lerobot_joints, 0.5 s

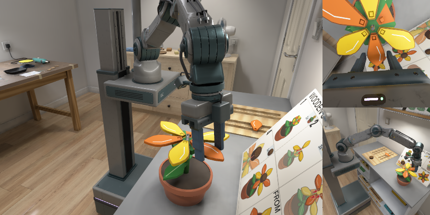R joints 43 57 -24 53 27 66 -36, 498 -560 179, 15 -7 -99, 49 87 1, 54. Torso joints 539. Base. Camera 554 -963 460, -36 84 -41, 92 40 0
{"j1.pos": 43.3, "j2.pos": 57.1, "j3.pos": -23.8, "j4.pos": 53.1, "j5.pos": 27.2, "j6.pos": 65.9, "j7.pos": -36.0, "grip.pos": 49, "t1.pos": 538.9, "forward.pos": 0.0, "left.pos": 0.0, "turn_left.pos": 0.0}

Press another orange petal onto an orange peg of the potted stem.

{"j1.pos": 43.0, "j2.pos": 55.6, "j3.pos": -25.0, "j4.pos": 53.0, "j5.pos": 24.8, "j6.pos": 71.4, "j7.pos": -35.1, "grip.pos": 13, "t1.pos": 538.9, "forward.pos": 0.0, "left.pos": 0.0, "turn_left.pos": 0.0}
